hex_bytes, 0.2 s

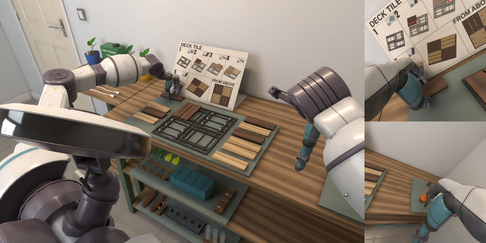R 326 476 503, 0 100 0, 86 0 51, 119, tips 21 -14 152, 30 130 154, 6 130 155. L -95 720 1295, 1 100 1, -52 1 -85, 42, tips 21 -24 153, 30 -86 155, 6 -87 155. Base. Camera 753, -3 57 82, 100 6 0

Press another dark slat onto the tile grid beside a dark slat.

800800800800800800000800800800800800800800800800800800800800800800C988017B57F980B8337F880081D7F6800800800
